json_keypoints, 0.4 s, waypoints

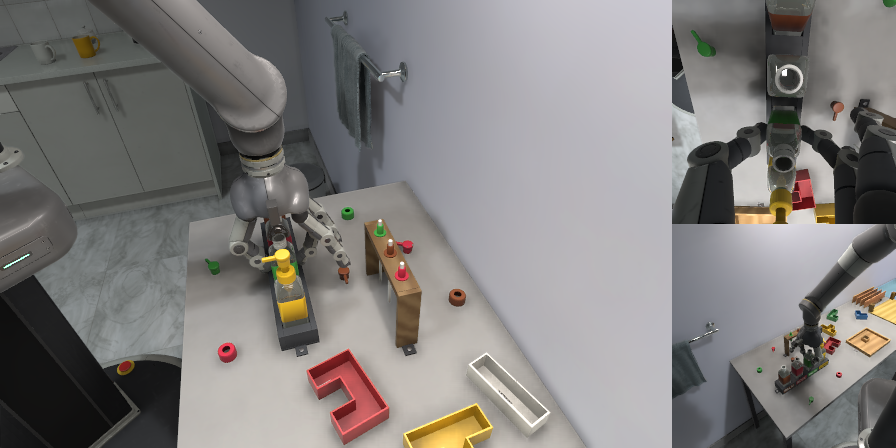R 350 383 97, 0 1 -100, 61 79 0, 35, tips 0 -31 175, 30 95 176, 0 28 178, -30 95 176. Base. Camera 770 63 578, -53 57 -63, 77 63 -7
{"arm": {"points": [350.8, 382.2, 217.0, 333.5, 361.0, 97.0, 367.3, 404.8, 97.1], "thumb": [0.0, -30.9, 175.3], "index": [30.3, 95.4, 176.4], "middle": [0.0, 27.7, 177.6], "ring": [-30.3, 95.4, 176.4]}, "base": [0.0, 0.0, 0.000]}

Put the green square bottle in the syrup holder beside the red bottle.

{"arm": {"points": [350.8, 383.3, 209.7, 335.5, 363.3, 89.7, 366.0, 403.6, 89.7], "thumb": [0.0, -31.8, 175.2], "middle": [0.0, 28.9, 177.6]}}
